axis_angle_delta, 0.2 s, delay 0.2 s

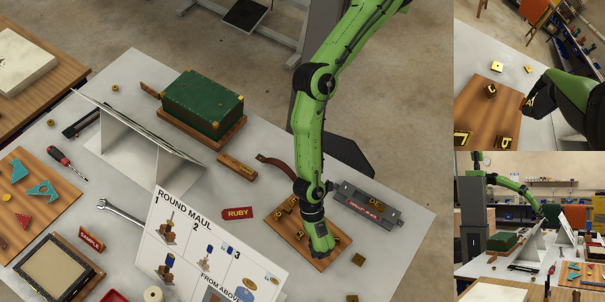R 115 -707 882, -11 -6 -99, 79 -61 -5, 8, tips 15 31 124, 15 63 126, 6 44 69, -10 40 60. Base. Camera 119 -1312 2150, -25 53 -81, 91 41 -1

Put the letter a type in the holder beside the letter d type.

position: 1.6 1.0 1.8; rotation: -0.59 0.35 -0.73 16.8; gripper: 0.0; thumb: 0.2 1.2 -0.3; index: 0.1 -1.1 -0.3; middle: 0.0 0.0 -0.3; ring: 0.0 0.1 -0.3
base: 0.0 0.0 0.0
